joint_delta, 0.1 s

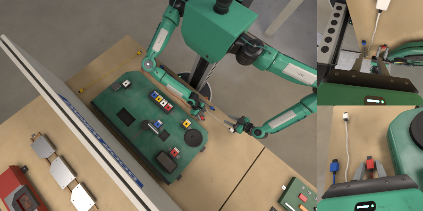R joints 61 -8 -110 86 -130 37 18, 343 310 17, -3 63 -77, 100 4 0, 34. L joints 75 104 -120 110 144 -58 56, 259 447 109, 2 -81 -59, 100 2 1, 42. Torso joints 718. Base. Camera 788 293 1145, -23 -24 -94, -71 71 0

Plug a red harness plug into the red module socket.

R499500500501493503503466 B500500500
